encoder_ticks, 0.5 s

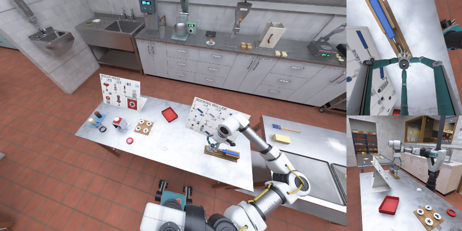R joints 99 56 -79 107 -85 102 112, 489 -216 124, 0 0 -100, -49 87 0, 38, tips 0 -26 200, 22 12 200, -22 13 200. Torso joints 259. Camera 150 6 951, 54 12 -83, 20 -98 -1
3174,2687,1150,3266,1077,3208,3324,38,0,-26,200,22,12,200,-22,13,200,259

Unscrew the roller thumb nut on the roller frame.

3177,2687,1148,3263,1078,3208,3505,38,0,-26,200,22,12,200,-23,13,200,259
